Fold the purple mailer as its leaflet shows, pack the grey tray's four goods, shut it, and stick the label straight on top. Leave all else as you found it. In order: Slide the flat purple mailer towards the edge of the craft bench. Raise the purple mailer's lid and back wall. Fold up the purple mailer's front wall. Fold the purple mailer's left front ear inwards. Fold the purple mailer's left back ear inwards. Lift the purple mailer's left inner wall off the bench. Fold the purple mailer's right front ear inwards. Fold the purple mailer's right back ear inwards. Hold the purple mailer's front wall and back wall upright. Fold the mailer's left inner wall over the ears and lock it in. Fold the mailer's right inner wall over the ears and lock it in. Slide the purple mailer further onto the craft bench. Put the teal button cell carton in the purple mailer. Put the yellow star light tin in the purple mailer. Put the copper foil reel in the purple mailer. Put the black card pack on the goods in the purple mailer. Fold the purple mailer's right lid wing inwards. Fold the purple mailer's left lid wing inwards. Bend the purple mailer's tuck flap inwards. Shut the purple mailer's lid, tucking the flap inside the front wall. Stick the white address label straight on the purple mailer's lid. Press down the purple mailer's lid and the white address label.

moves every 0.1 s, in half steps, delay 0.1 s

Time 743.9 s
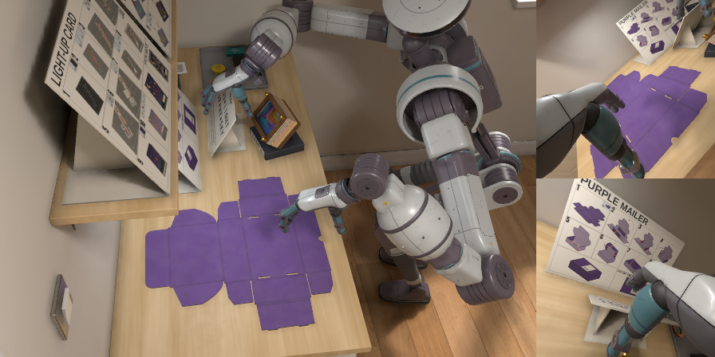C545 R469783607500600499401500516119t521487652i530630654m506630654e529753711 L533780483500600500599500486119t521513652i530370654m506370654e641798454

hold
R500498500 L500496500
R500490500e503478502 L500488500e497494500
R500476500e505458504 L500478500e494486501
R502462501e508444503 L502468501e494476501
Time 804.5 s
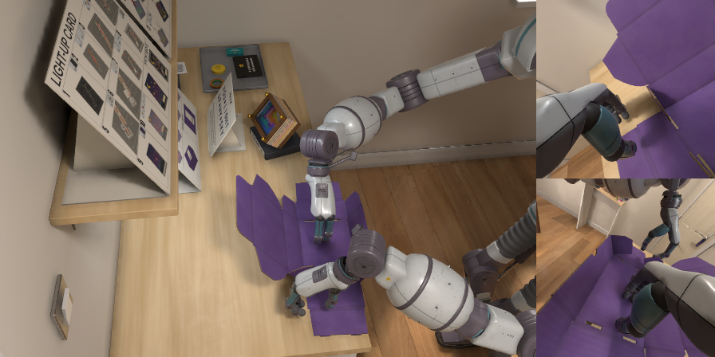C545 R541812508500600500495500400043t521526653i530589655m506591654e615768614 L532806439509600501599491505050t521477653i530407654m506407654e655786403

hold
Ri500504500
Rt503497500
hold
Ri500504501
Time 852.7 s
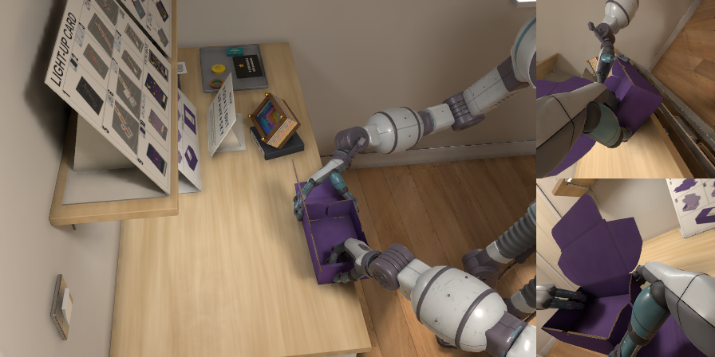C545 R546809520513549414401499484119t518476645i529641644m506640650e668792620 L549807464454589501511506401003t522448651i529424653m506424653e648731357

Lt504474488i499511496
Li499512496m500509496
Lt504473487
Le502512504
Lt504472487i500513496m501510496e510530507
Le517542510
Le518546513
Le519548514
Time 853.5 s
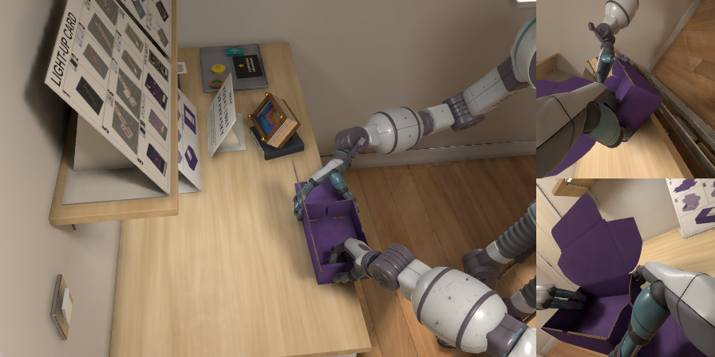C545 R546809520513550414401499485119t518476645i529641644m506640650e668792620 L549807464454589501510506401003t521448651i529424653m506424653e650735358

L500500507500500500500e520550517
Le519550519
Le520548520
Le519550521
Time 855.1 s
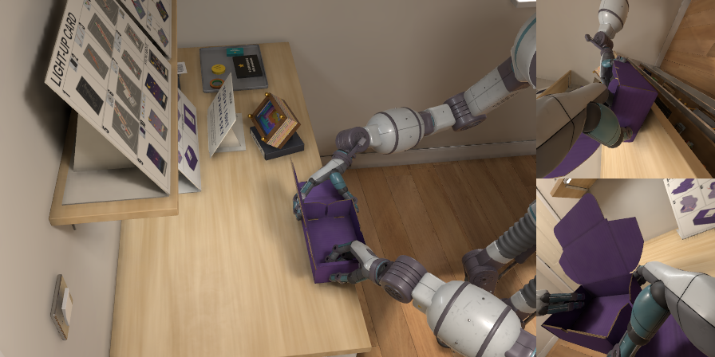C545 R546808520511549414401499487119t520476645i528641643m505640650e668792620 L546805464432573508501512401005t523449652i530423653m506423653e667755362

L487498498506508536500t498494498i500499501
Rt495517505 L491498499503504522500t498495498i500499500
L494498501502502511500t497494498i500499500m500503499
L496498502
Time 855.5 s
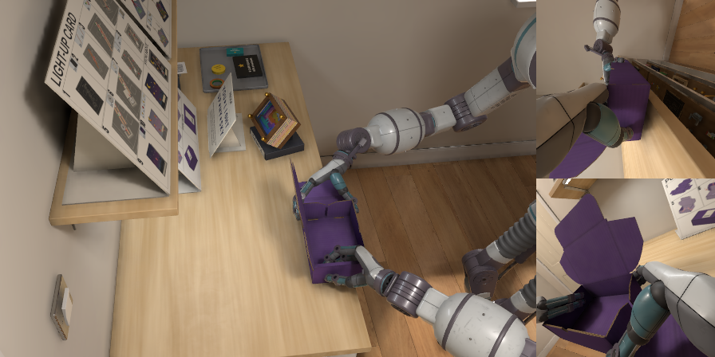C545 R546808519510549414401499488119t521476645i529641644m505640650e669793619 L544805463419557514493515401007t524450652i530422654m506423653e671754360

Lm499502499
Lt497494498
R500500500500500500500t495518505i503484506
hold
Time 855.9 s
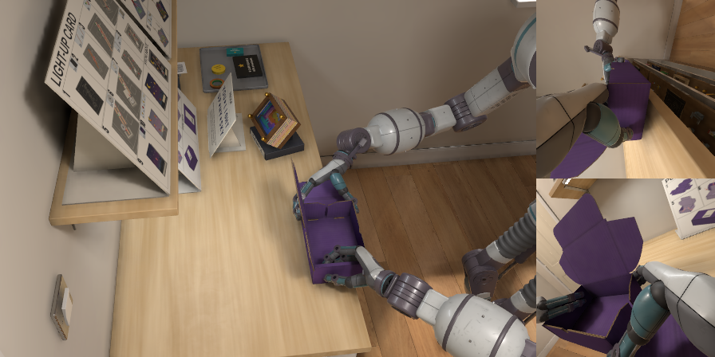C545 R546808519510549414401498488119t520475645i529641644m505640650e669793619 L544805463418556515492515401008t524450653i530421654m506422653e671754360

hold
hold
hold
hold
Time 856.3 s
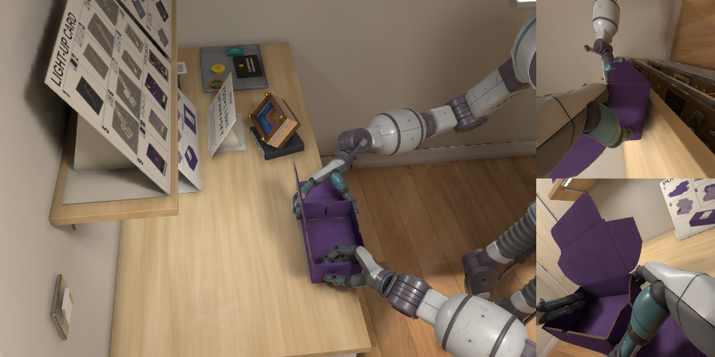C545 R545808520508549413401498490119t518475645i530641644m506640650e670793619 L543804463418555515492515401008t523450652i530420654m505422653e671755360

hold
R500500500500500500500
hold
hold
hold
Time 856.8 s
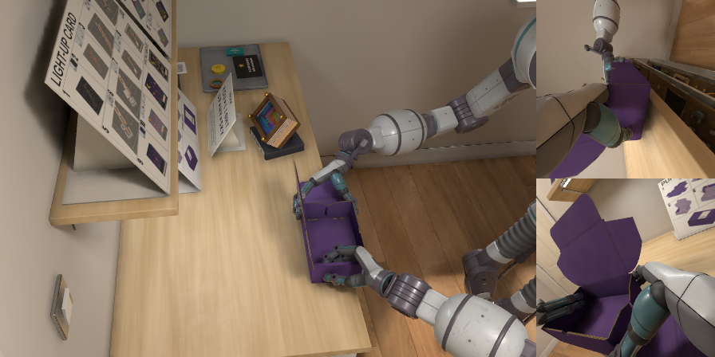C545 R546808520507548413400498491119t518475645i530640644m506640650e671793619 L543804463418555515492515401009t522450652i530420654m505422653e671755360

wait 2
Rt498511504i501492503m499493502 Lt497495498m501504499
Rt500501500i500499500m500499500
Rt500499500i500501500m500501500
Rt499500499i500501499m500501499
Rt501498499
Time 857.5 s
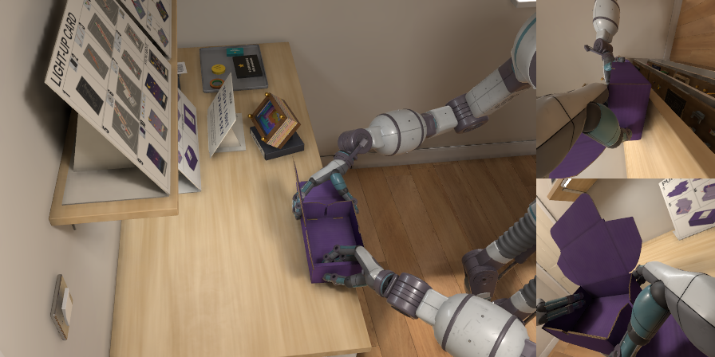C545 R545808520508549413401498490119t518474644i530643643m507642649e670793619 L543804463418555515492515401009t521450652i530420654m506422654e671755360

Rt502499499i500500499m500500499
Rt499496498i500503497m500503497
Rt497496497
hold
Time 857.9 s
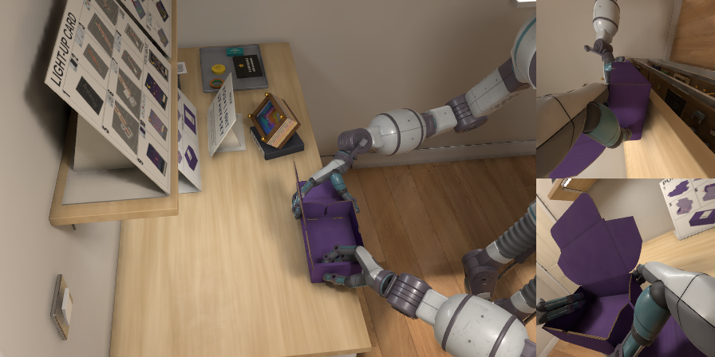C545 R545808520508549413401498490119t518471643i530644641m507644647e670793619 L543804463418555515492515401008t521450652i530420654m506422654e671755360

Rt499498498
Rt501500500 Lt500496499i500502500
Lt500498500i500499500m500502499
Rt502500500 Lt501500500i500498500m500501500
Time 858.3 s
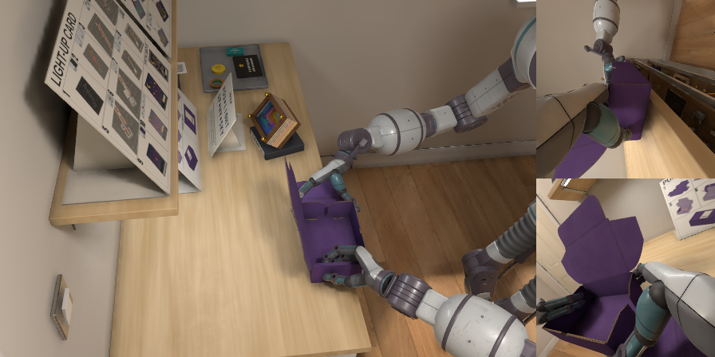C545 R545808520508549413401498490119t516469641i530646639m507645646e670793619 L543804463418555515492515401008t521450652i530421654m506422654e671755360

Ri500499501 Lt500499500i500498500
Lt500497499i500501500
Ri501499501
Rt501500501
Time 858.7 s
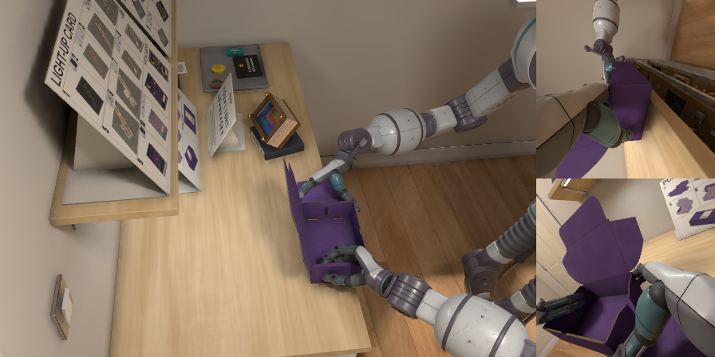C545 R545808520508549413401498490119t517470641i530646640m507645646e670793619 L543804463418555515492515401011t522452653i530419654m506421654e671755360

R502498501 Lm500503499
hold
Ri500499501
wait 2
Ri500498500 L500502500
Rt500500499 L500508500
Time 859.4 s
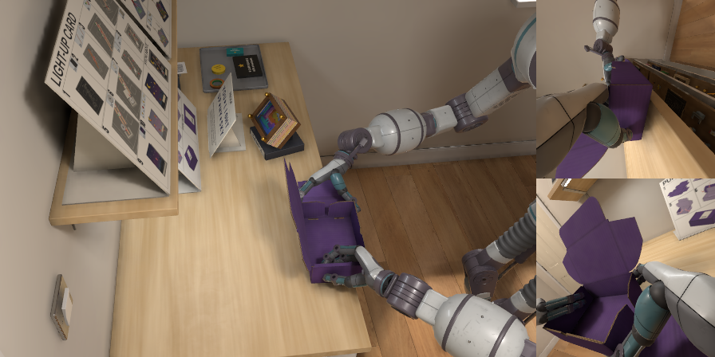C545 R546808520508549413401498490119t518469642i531646640m507645646e670793619 L543804463418555515492515401011t522451653i530419654m506421654e671755360

L500512500
Ri500499500 L500516500
Rt499501500 L500516500t501495499i500502499
Rt499501500 L500518500i500503499m500503499
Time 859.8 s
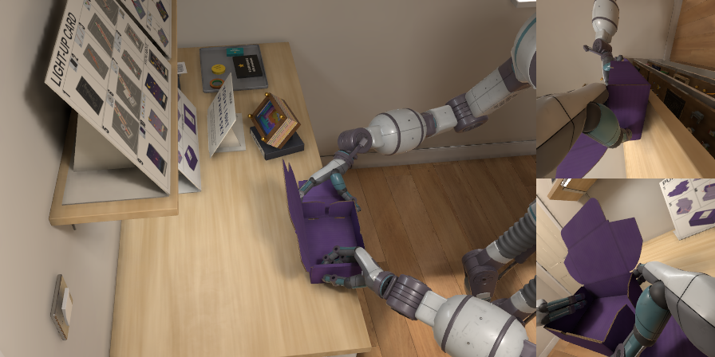C545 R546808520508549413401498490119t518469641i530645640m507645646e670793619 L543806463418555515492515401010t520451653i530420654m506422654e671755361

R498500499 L500518500t502494498
Rt499500500i500500501 L500520500t503494498
L500520500t503493498
Ri500500501 L500520500
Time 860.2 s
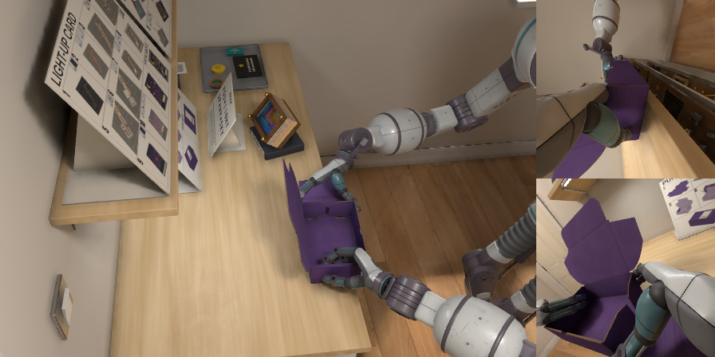C545 R546808520508549413401499490119t517470641i530645640m507645646e670793619 L543806463419557515493516402008t519450652i530421653m506422654e670755361

L500520500
hold
L499520502
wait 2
Rt504499500i500506497m499495502
Rt504501501i500505498m499498501
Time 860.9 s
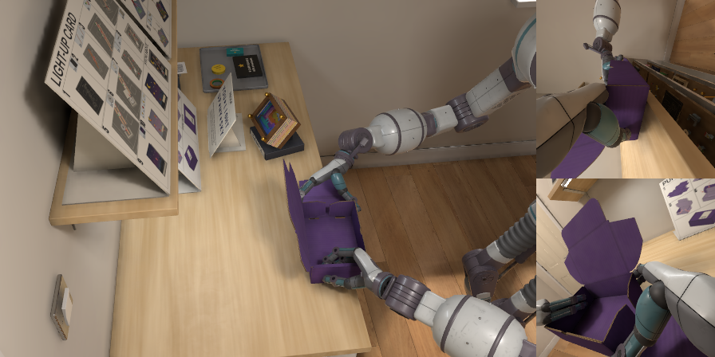C545 R546808520508549413401498490119t517470641i530646640m507645646e670793619 L543807463420558515493516402008t519449652i530421653m506421654e670755361

Rt504504502i500502499m499497500 L500520500
Rt501508504i500497502m500498500
Rt500508504i500496502m500497500
Rt500508504i500496502m500496501
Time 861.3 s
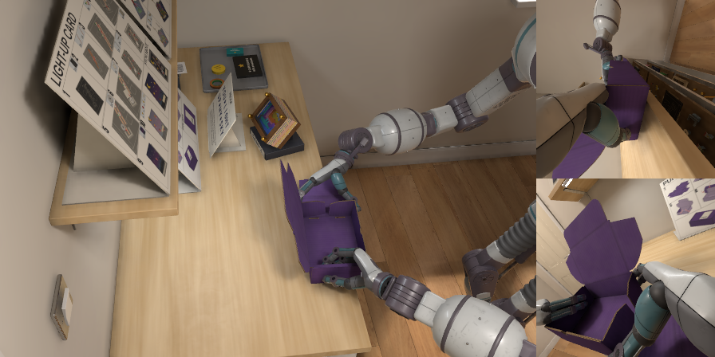C545 R546808520508549413401498489119t521471642i530650639m506643646e670793619 L544807463420558515493516402008t519449652i530421653m506421654e670755361

Ri500498501
hold
L500522503
Rt500506503
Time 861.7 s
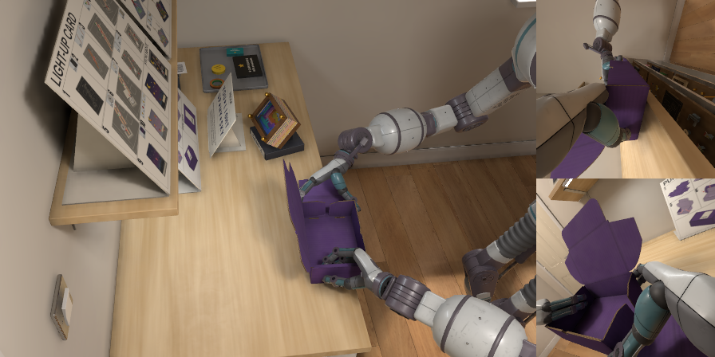C545 R546808520509549413401498489119t520472643i530648640m506642646e670793619 L544807463420558515493516402008t519449652i530421653m506421654e670755361

Rm500496502
Rt500506502i500498501m501495502
hold
Rt500507502
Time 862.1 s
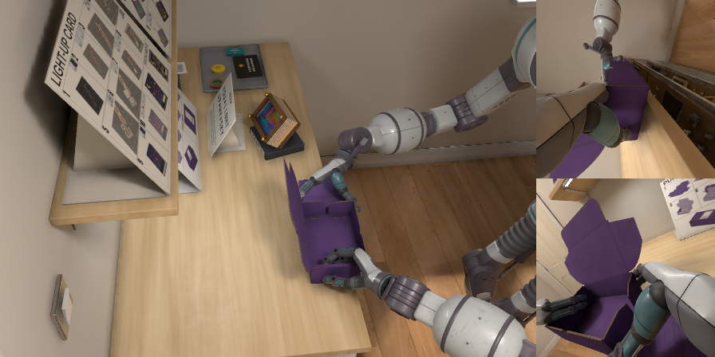C545 R546808520509549413401498489119t520473644i530647640m506642647e670793619 L544807463420558515493516402008t519449652i530421653m506421654e670755361

Ri500499501
Rm500495502 L501520506495500504500t504486495i500506498m500505498
L502518507490498497500t506475489i500514496m501509497
Rm500494502 L503514510487496491500t507469485i500518494m501511496e500526517
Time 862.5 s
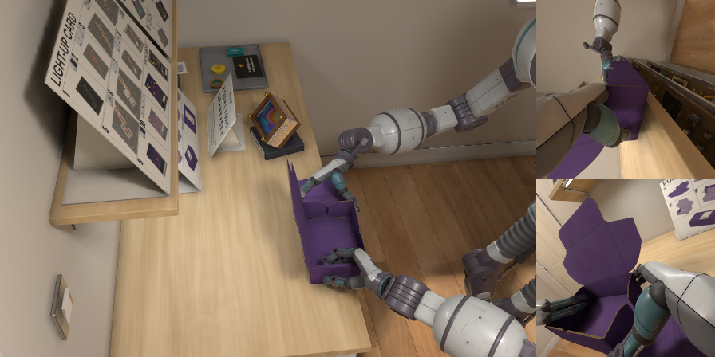C545 R546808520508549413401498490119t520474643i530646641m506642647e670793619 L544807463421559514494516401007t519449652i530421653m505421654e670755361

Ri500498501 L502512511485492484500m501511496e499538529
L503508512481488479500e490540535
Rt502505503 L503506512479486475500e475530534
L504506515481484471500t508470486i499516494e464524533
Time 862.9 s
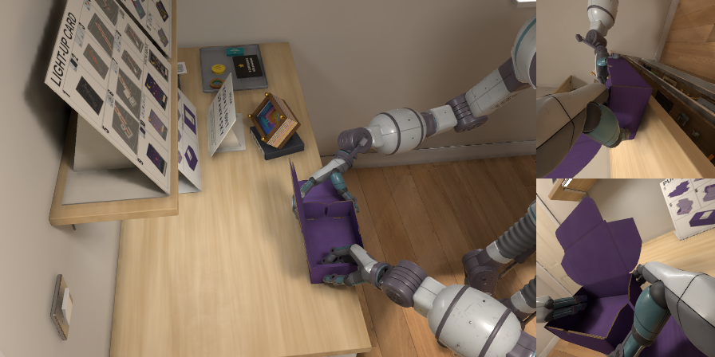C545 R546808520508549413401498489119t518475644i530645642m506641648e670793619 L544807463427569503501506400003t517448651i530424653m506424653e668760365

L505506514481484469500t508469485
Rt502506503i500499501m501494502 L505506514481486469500
Rt503506503 L505506514481486469500
L505504514481486469500
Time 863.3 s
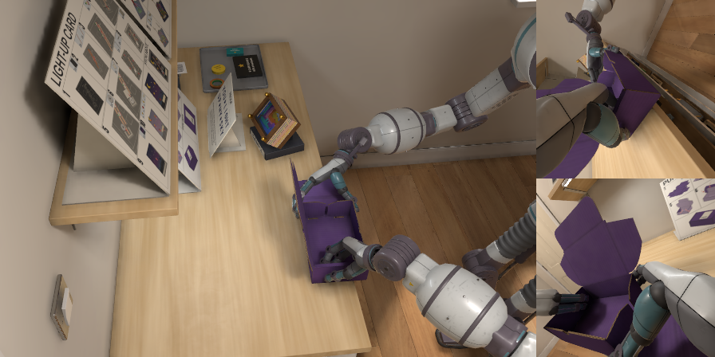C545 R546808520509549413401498489119t517474644i530644642m505641648e670793620 L544807464442580487511492401003t517449652i529425653m506425652e660762371

Rm501495501 L506506512484488474500
Li500515495m500506499
hold
hold
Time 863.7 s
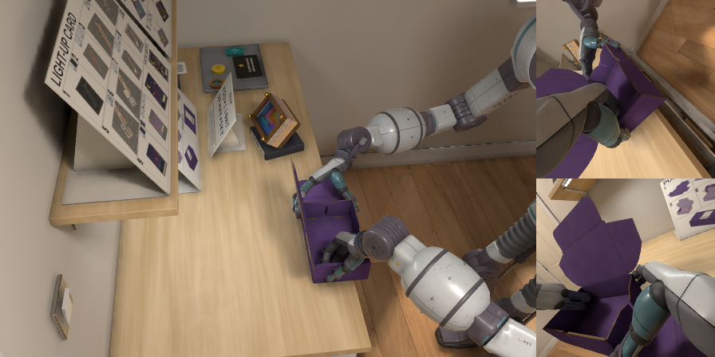C545 R546808520509549413401498489119t517474644i530644643m506640649e669793620 L545807465456586475517480403004t517450652i529425653m506426652e651763376

hold
L504508505
Rt504506502i499499500
hold
L505508504505504496500
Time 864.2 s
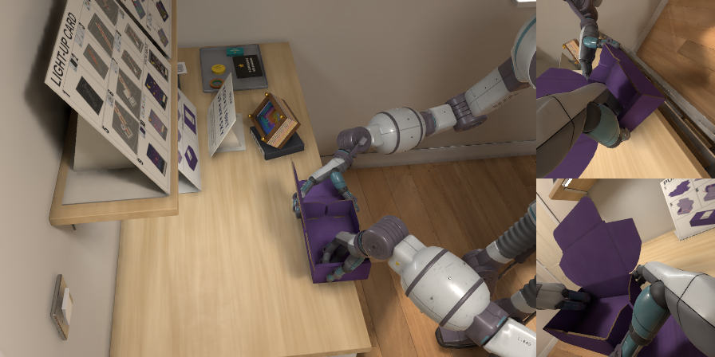C545 R546808520509549413401498489119t517474644i530644643m506640649e669793620 L545807465456586475517480403004t517450652i529425653m506426652e651763376

L504508501512506497500
L504508501517508497500t507466484m500505499
L506508499518510499500
Rt504504502i500498501 L506508499518510499500
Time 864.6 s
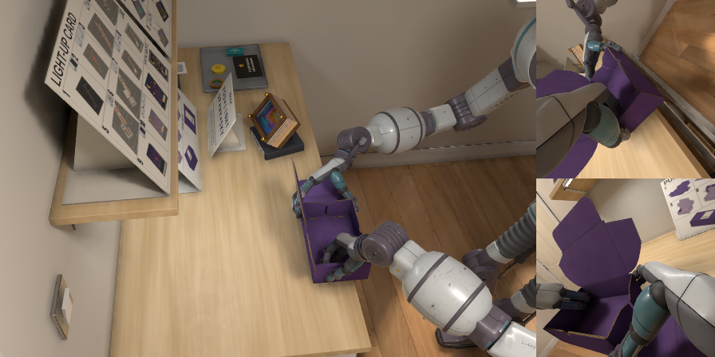C545 R546808520509549413401498488119t518475644i529644643m506641648e669792620 L545807465455587482514487402004t517449652i529425653m506426652e653762374

L503508500518510499500
L503508500518510499500
L503508500518510499500
L504508501514508498500
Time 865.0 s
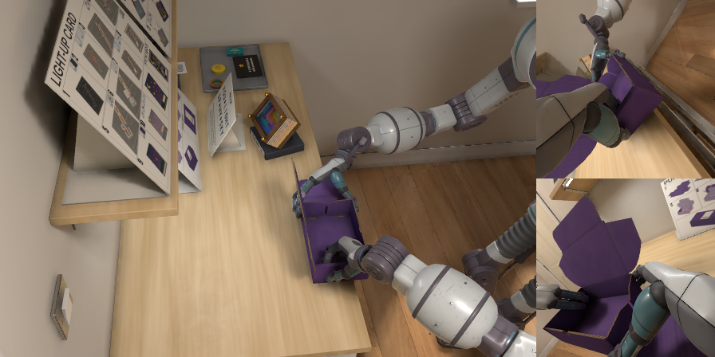C545 R546808520509549413401498488119t519475644i529643643m506641648e669793620 L545807464453588496507500400003t517448652i529424653m505425653e657761371

L503508502
hold
hold
L499506504505506511500t507472487i500515494
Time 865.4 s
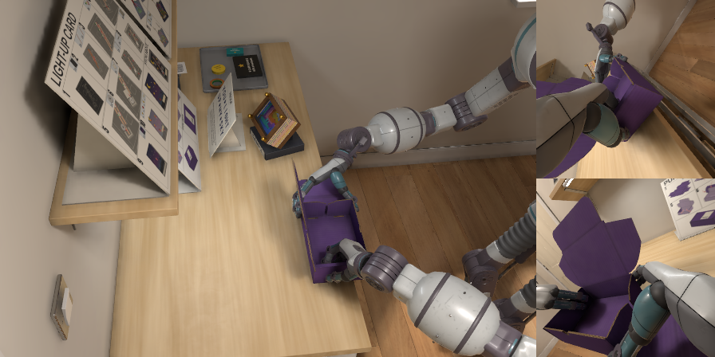C545 R546808520509549413401498488119t519475644i529643643m506641648e669793620 L545807464453588503504506400003t517448652i529424654m505424653e659761370

L496506502507510525500t506478491i501510496m501504499
L494504501509510531500t504483493i501507497m501502500
L493502502508510533500t504486495i501505498
L492500501510510534500t502488496i500504499m500502500
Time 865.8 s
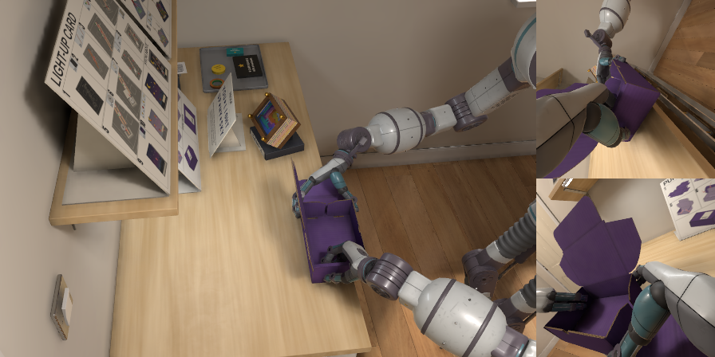C545 R546808520509549413401498489119t520475644i529643643m506641648e670793620 L544807464441581509499510400004t518448652i530424653m506424654e664762368

Rt500504502i501498501m500494502 L490498500508512536500t502490496i500503499m500501499
L490498500508510536500t501491496i499502499
L490498500507508535500t500491497m500501499
Rt499506502i501497502 L493500500505506524500t500492498i500502500
